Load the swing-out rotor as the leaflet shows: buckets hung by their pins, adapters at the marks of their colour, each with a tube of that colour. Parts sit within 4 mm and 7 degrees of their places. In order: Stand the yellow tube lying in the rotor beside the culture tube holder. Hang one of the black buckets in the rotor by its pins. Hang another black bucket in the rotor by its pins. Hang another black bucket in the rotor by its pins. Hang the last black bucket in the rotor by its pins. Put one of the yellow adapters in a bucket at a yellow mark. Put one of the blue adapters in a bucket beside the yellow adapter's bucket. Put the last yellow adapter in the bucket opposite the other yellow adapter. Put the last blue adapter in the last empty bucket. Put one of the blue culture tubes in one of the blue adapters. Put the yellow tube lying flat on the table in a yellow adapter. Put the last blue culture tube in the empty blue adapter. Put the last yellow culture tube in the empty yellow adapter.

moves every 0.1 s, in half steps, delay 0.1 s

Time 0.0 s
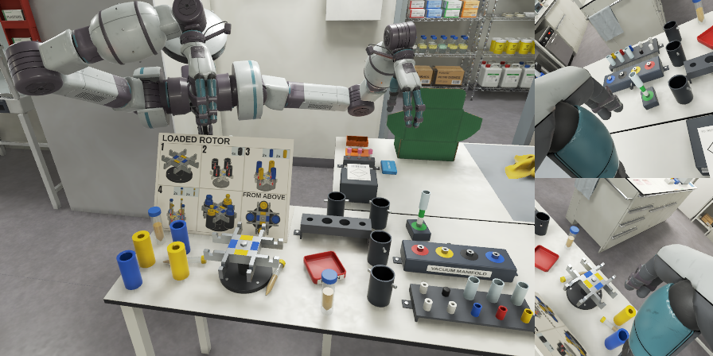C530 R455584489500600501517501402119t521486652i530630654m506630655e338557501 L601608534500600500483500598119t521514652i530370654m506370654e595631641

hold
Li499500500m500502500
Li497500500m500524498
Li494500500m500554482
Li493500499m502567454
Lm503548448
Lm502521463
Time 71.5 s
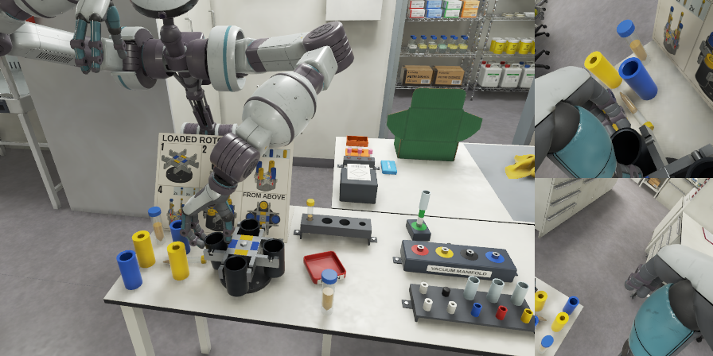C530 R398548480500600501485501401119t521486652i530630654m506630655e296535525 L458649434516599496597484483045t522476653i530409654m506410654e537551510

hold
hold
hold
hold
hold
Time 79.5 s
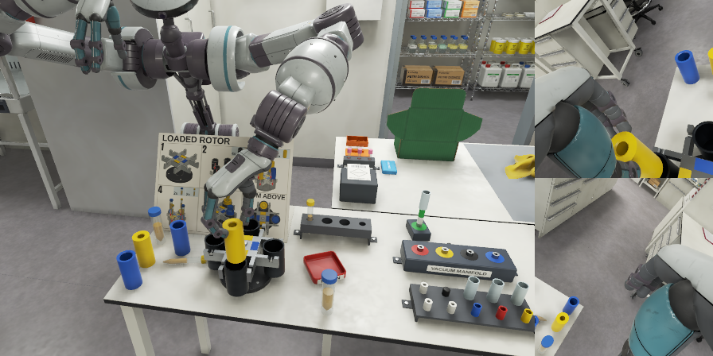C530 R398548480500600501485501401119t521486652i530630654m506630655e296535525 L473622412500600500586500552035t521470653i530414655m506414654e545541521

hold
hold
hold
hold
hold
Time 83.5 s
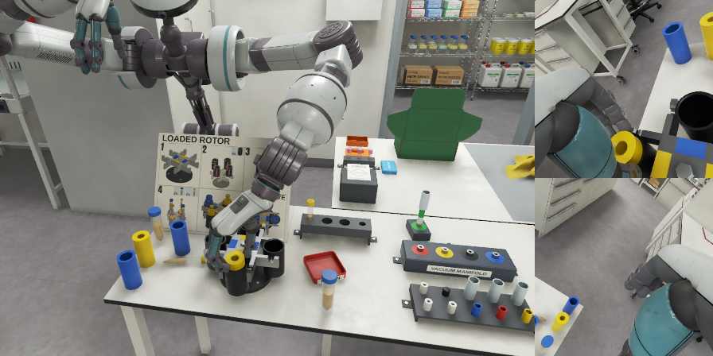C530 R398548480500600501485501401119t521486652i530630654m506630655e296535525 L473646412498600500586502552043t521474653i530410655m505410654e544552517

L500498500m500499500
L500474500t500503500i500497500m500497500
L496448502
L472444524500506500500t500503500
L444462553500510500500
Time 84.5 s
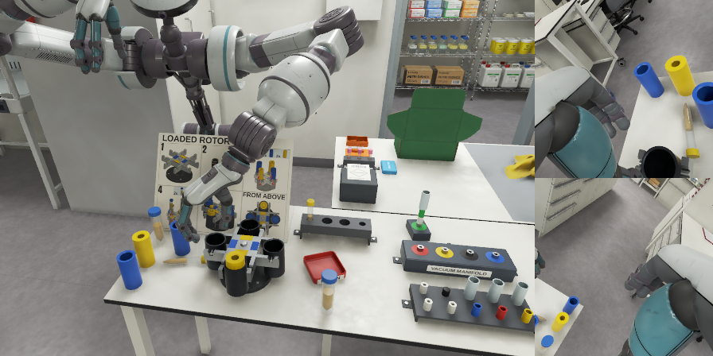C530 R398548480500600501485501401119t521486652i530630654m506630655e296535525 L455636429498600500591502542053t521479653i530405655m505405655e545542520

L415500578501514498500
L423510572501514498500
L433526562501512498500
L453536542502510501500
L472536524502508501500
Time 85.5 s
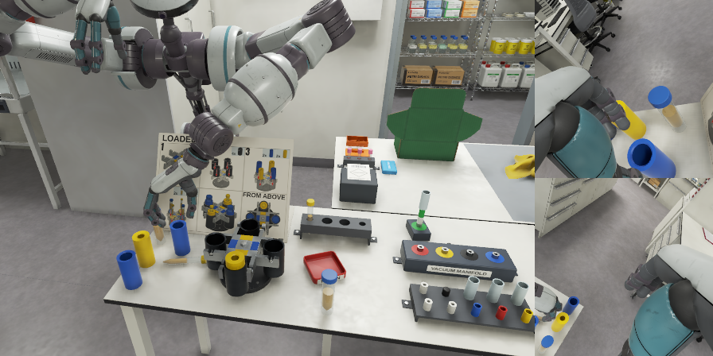C530 R398548480500600501485501401119t521486652i530630654m506630655e296535525 L431643451500600500596500528053t521479653i530405655m505405655e537536515

hold
L498516509
L498530516502500501500e496506495
L496538515e494512491
L498534506e494512491
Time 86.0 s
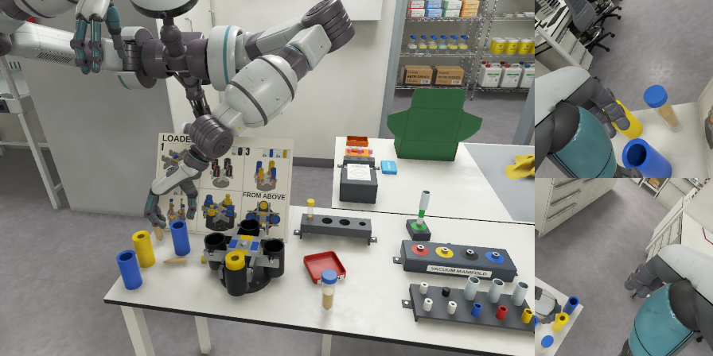C530 R398548480500600501485501401119t521486652i530630654m506630655e296535525 L430646453499600501596500528053t521479653i530405655m505405655e536537515

L499526502e496512492
L500518500e495506494
hold
hold
hold
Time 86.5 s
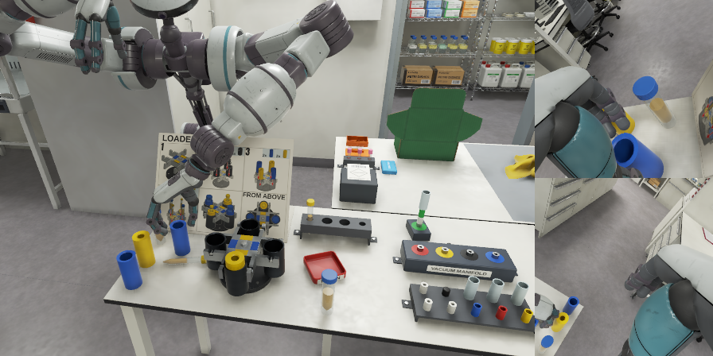C530 R398548480500600501485501401119t521486652i530630654m506630655e296535525 L430652454499600501596500528053t521479653i530405655m505405655e535539513

Lt500496501i500504500m500504500
Lt500492501i500508500m500507500
Lt500489500i500511500m500510500
Lt500489500m500511500
Lt500500499i500501500m500506500
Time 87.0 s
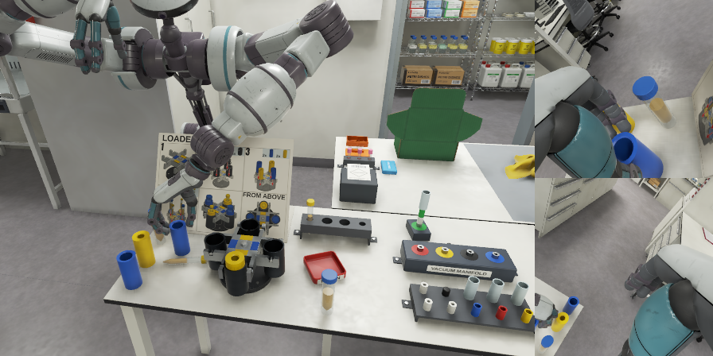C530 R398548480500600501485501401119t521486652i530630654m506630655e296535525 L430652454499600501596500528040t521473654i530412655m505412655e535539513

Lt501495499i500504499m500501499
Lt501486497i499509498m501502498
Lt501482496i499511497m501503498
hold
L500500500i500511497m500506498
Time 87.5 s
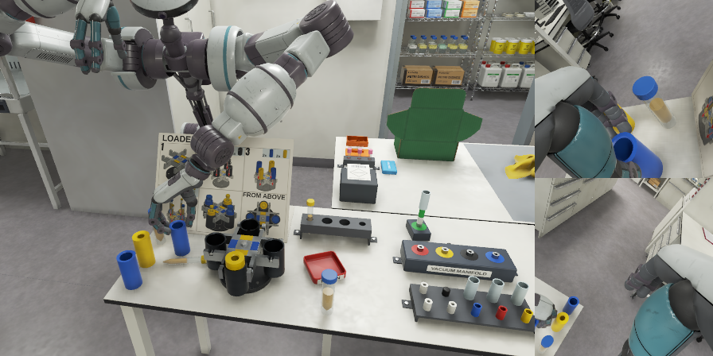C530 R398548480500600501485501401119t521486652i530630654m506630655e296535525 L430652454499600501596501528037t521471653i530414655m506414655e535539513

hold
hold
L501472498
L501440498
L508410496500496500500t502483496i499511497
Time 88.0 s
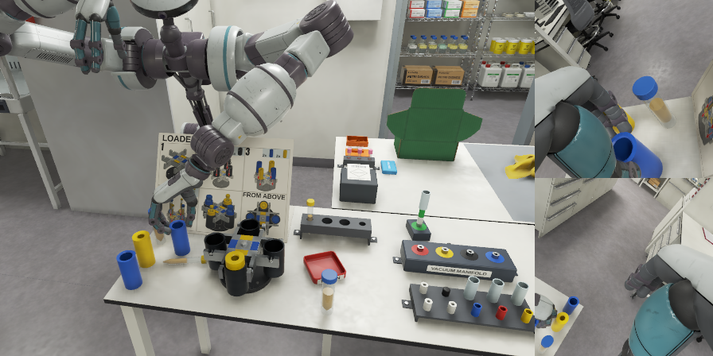C530 R398548480500600501485501401119t521486652i530630654m506630655e296535525 L430650454499600501596500528036t521471653i531415655m505414654e536539514

L515398497500492500500t502482496i499512497
L524390491500490500500t502480495i499514497m501507498e520448546
L533394487500488500500t502478495i499515497
L550408478500486500500
L567426471501486498500i499515496
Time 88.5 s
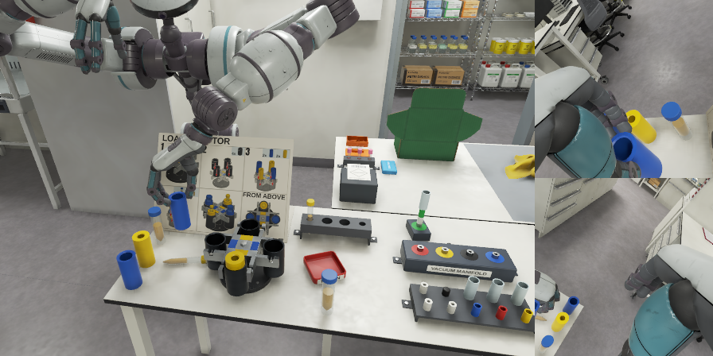C530 R398548480500600501485501401119t521486652i530630654m506630655e296535525 L436623452499600500593501535036t521471653i530415655m506414654e543526527

L586454463501486498500
L597476458500486500500
L604494456500486500500
L606498457500488497500e534522528
L603500458500488497500e527520523
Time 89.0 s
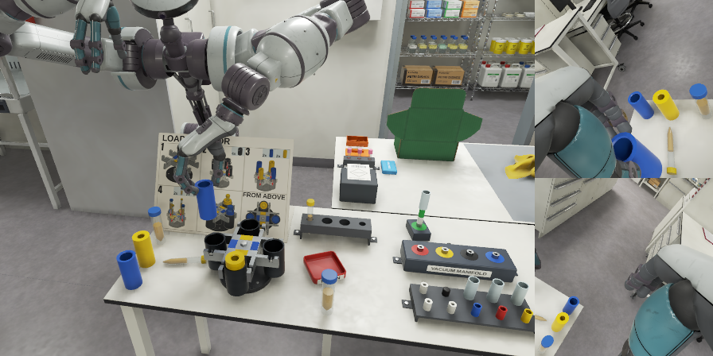C530 R398548480500600501485501401119t521486652i530630654m506630655e296535525 L456614443499600500589501546036t521471653i530415655m506414654e552530534

L601500457498488499500e526520522
L603502458500488500500
L603504458501488498500
L592514462500488497500
L574524469500490497500
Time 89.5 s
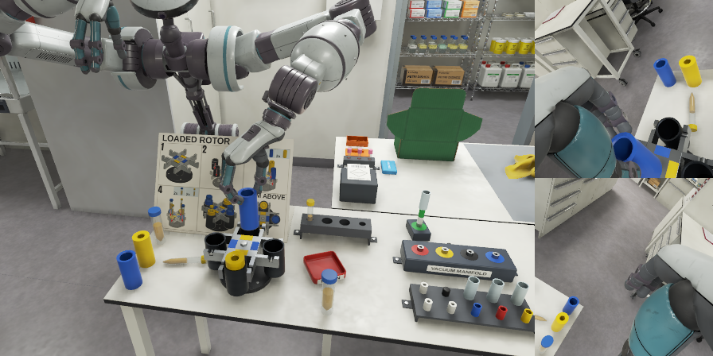C530 R398548480500600501485501401119t521486652i530630654m506630655e296535525 L485615430499600501583500556036t521471653i530415655m506414654e559538540

L549532479498492499500
L527532488498494499500
L511520496
L504506498
hold
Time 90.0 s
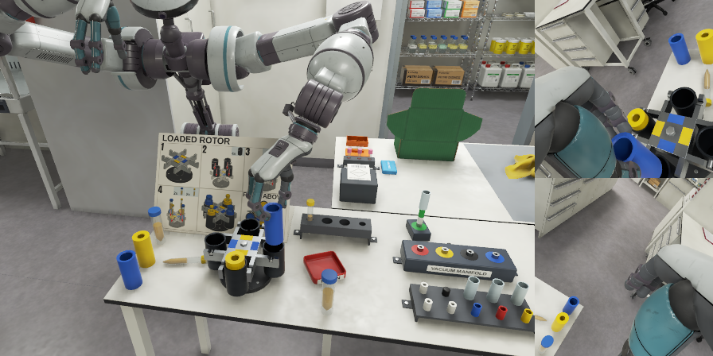C530 R398548480500600501485501401119t521486652i530630654m506630655e296535525 L495621426500600500580500560036t521471653i530415655m506414654e560541540

hold
hold
hold
hold
hold
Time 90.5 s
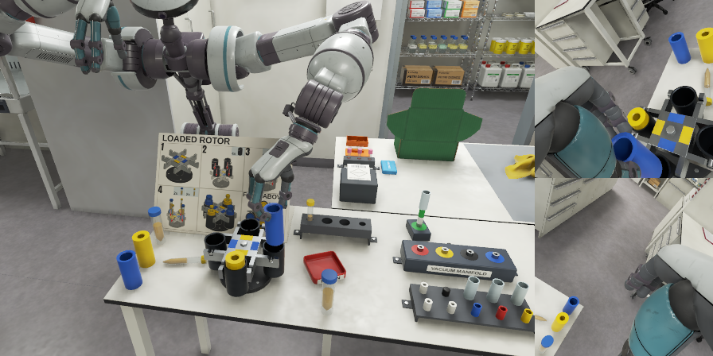C530 R398548480500600501485501401119t521486652i530630654m506630655e296535525 L495621426500600500580500560036t521471653i530415655m506414654e560541540

hold
hold
hold
hold
hold
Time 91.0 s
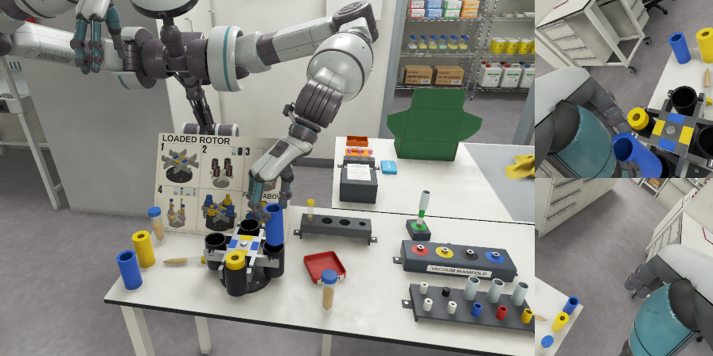C530 R398548480500600501485501401119t521486652i530630654m506630655e296535525 L495621426500600500580500560036t521471653i530415655m506414654e560541540

hold
L498504503500498503500
L498510503
L498522503
L500530500
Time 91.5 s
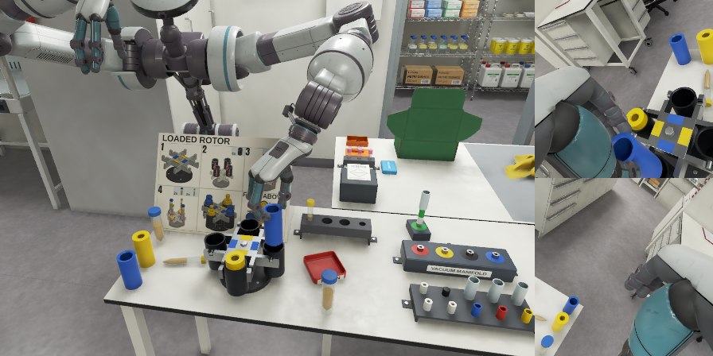C530 R398548480500600501485501401119t521486652i530630654m506630655e296535525 L495622427499600500579501561036t521471653i530415655m506414654e561542540

L500534500
L500536500
L499544502
L499558502
L500564500
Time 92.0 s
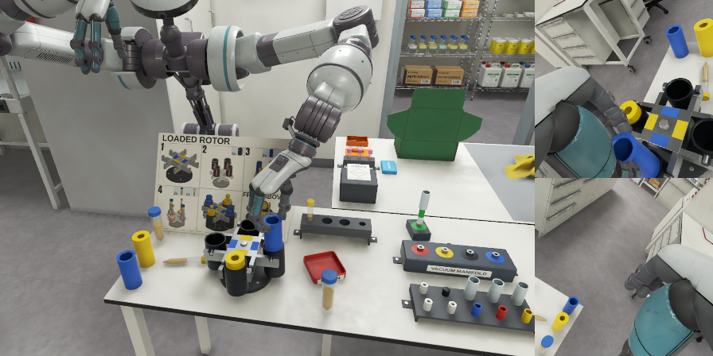C530 R398548480500600501485501401119t521486652i530630654m506630655e296535525 L494631427499600500579501561036t521471653i530415655m506414654e561545538

L500562500
L500546500
L499528502
L499512502
Lt503477495m500507498
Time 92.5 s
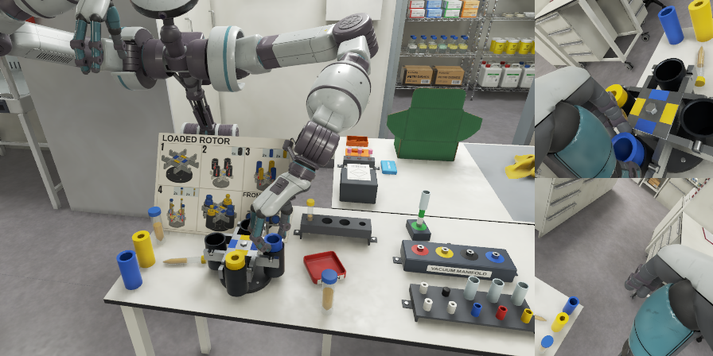C530 R398548480500600501485501401119t521486652i530630654m506630655e296535525 L494645427499600500579501561036t521471653i530415655m506414654e560550535

hold
hold
hold
hold
hold
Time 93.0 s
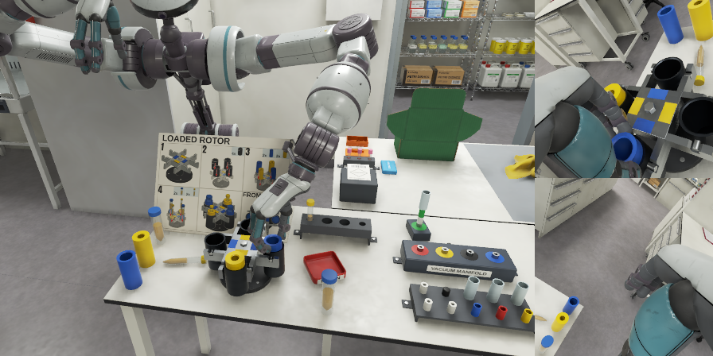C530 R398548480500600501485501401119t521486652i530630654m506630655e296535525 L494645427499600500579501561036t521471653i530415655m505415654e560550536

hold
hold
L500500500
hold
hold
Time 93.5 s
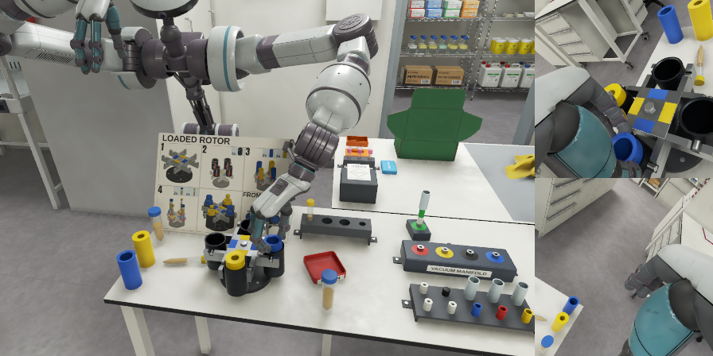C530 R398548480500600501485501401119t521486652i530630654m506630655e296535525 L494645427499600500579501561036t521471653i530415655m505415654e560550536

hold
hold
hold
hold
hold
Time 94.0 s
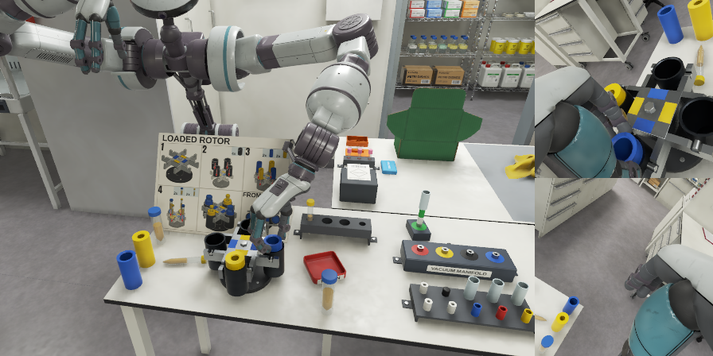C530 R398548480500600501485501401119t521486652i530630654m506630655e296535525 L494645427499600500579501561036t521471653i530415655m505415654e560550536

hold
hold
hold
hold
Lt502481496i500513497m500506499
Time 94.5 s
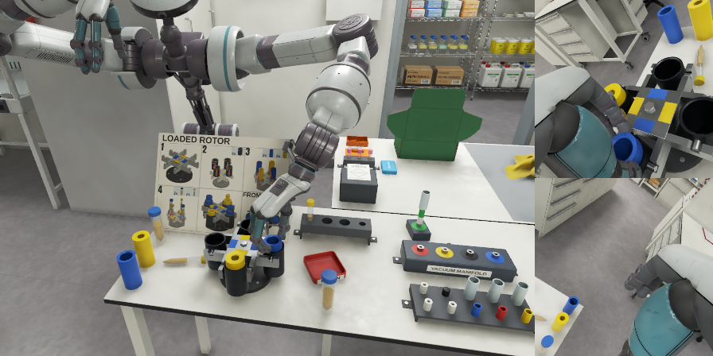C530 R398548480500600501485501401119t521486652i530630654m506630655e296535525 L494645427499600500579501561036t521471653i530415655m505415654e560550536

Lt501492499i500505499m500502500
Lt500501500i500499500m500499500
hold
hold
Lt500500499i500499500m500499500
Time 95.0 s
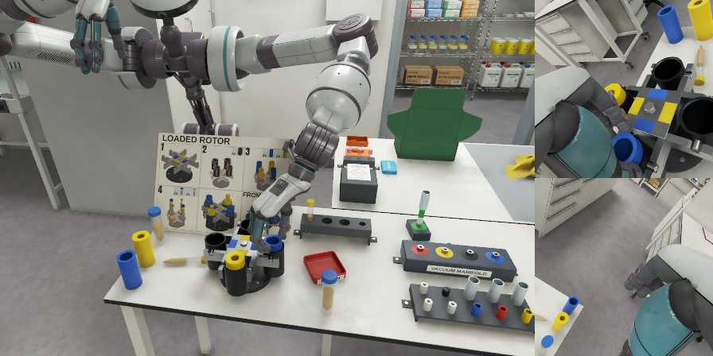C530 R398548480500600501485501401119t521486652i530630654m506630655e296535525 L494645427499600500579501561039t521473654i530413655m505413655e560550536

Lt500502500i500498500m500498500
Lt500505500i500494500m500494500
Lt500504500
Lt500502500i500497500m501497500
L500498500t500499500i499501500m501501500
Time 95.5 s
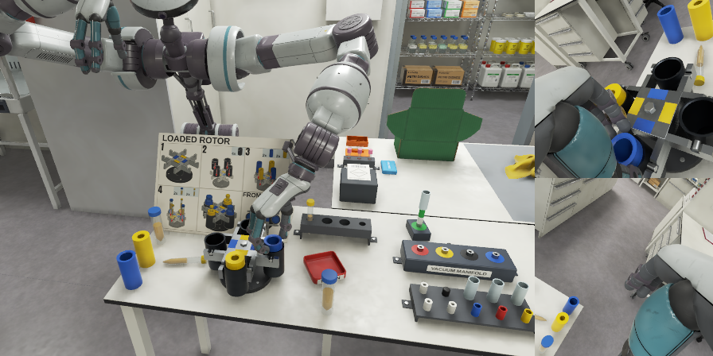C530 R398548480500600501485501401119t521486652i530630654m506630655e296535525 L494645427499600500579501561048t521477653i530408655m505408655e560550536

L500478500t501502500i499498500m501498500
L497452500500502500500m500497500e500480507
L468446506500508500500e491472498
L430462512500514500500t500501500e479474481
L403482514500518500500e468478466
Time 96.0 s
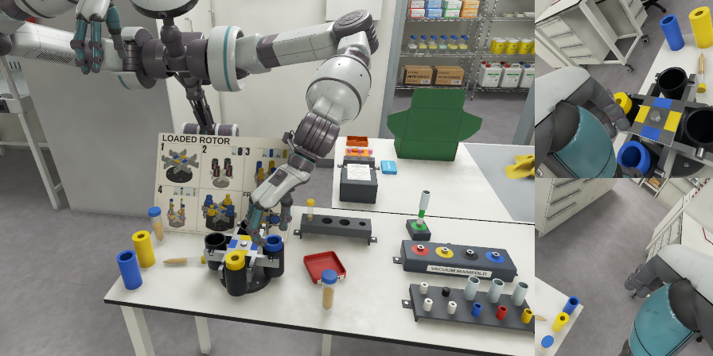C530 R398548480500600501485501401119t521486652i530630654m506630655e296535525 L492638427498600500581501559053t522479653i529406655m506405655e560546536

L393496514500520500500
L391500515500520500500
L391502517500520500500
L391498517502520501500
L391498517502520501500
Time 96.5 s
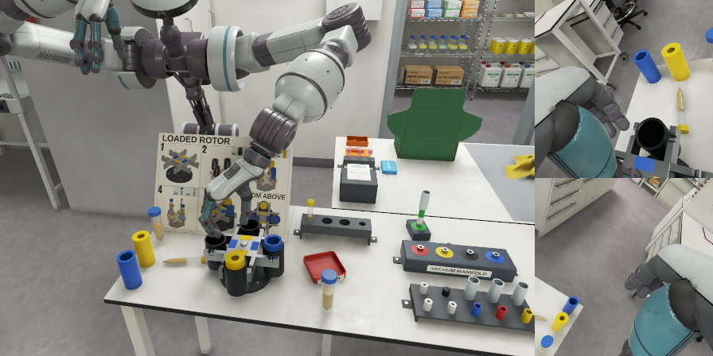C530 R398548480500600501485501401119t521486652i530630654m506630655e296535525 L463636432499600500590501543053t521479653i529406655m506405655e548541524

L389500516500520500500e445484453
L389500516500518500500
L389500516500518500500
L391500517500520500500
L391500517499520502500e450520454
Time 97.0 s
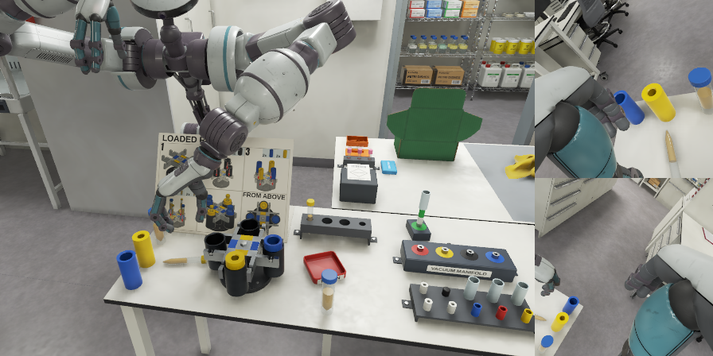C530 R398548480500600501485501401119t521486652i530630654m506630655e297535525 L438635436500600501596500529053t521479653i529406655m506405655e536538514

L393502519499520502500e450528454
L405514516499518502500e459540458
L420526512500518500500e456542459
L446536509502514501500e466536469
L466534504500510503500e476526479
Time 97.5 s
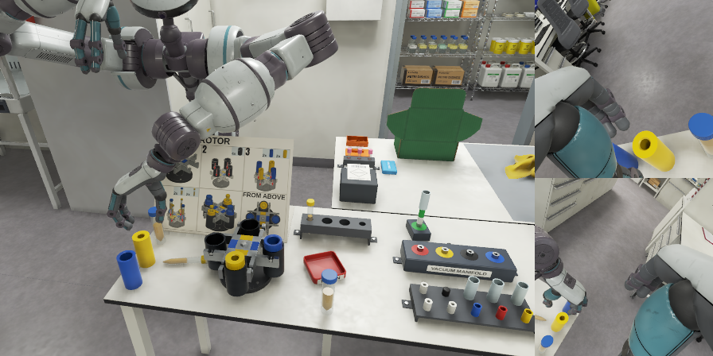C530 R398548480500600501485501401119t521486652i530630654m506630655e296535525 L413638440500600500599500512053t521479653i529406655m506405655e523545503

L486524502e490516490
Le498510496
hold
L502500501500500500500
hold
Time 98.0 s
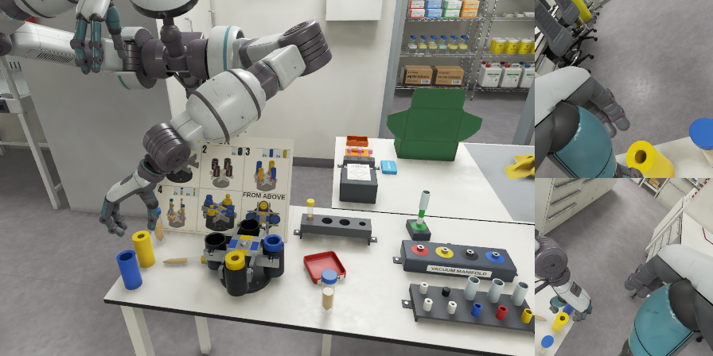C530 R398548480500600501485501401119t521486652i530630654m506630655e296535525 L408643441499600500600501507053t521479653i529406655m506405655e520548500

hold
L502516507
L503530512501500498500
L503538510
L500534503
